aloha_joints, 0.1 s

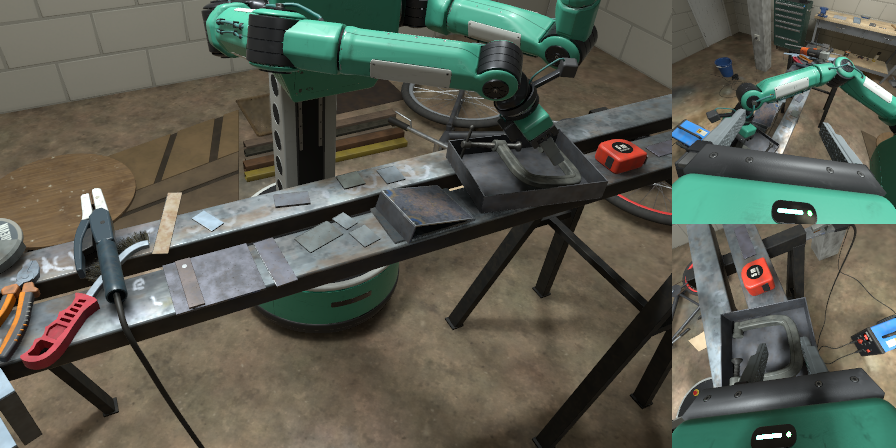R joints 109 3 -104 59 -48 54 149, 719 160 988, 13 62 -78, 98 -21 0, 49. L joints 88 28 -18 98 -83 99 -1, 538 147 1271, 31 -82 -48, -95 -32 -7, 110. Torso joints 460. Camera 1358 -538 1563, -68 30 -66, 39 92 1
[1.532, 0.491, -0.321, 1.710, -1.455, 1.725, -0.023, 1.00, 1.910, 0.059, -1.818, 1.029, -0.834, 0.950, 2.600, 0.44, 0.460]

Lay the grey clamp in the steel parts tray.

[1.533, 0.491, -0.321, 1.709, -1.455, 1.725, -0.024, 1.00, 1.989, 0.117, -1.807, 1.128, -0.822, 0.969, 2.660, 0.52, 0.460]
